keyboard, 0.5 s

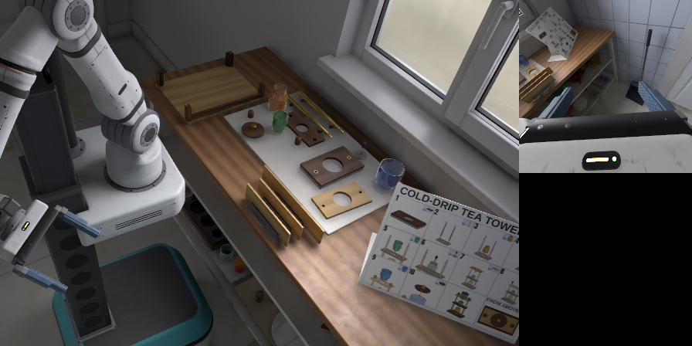R -252 794 511, 86 47 -19, -27 12 -96, 110. Base. Camera 1884, 8 71 69, 99 -11 0

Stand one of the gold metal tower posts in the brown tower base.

> a2 B 5 2 2.3
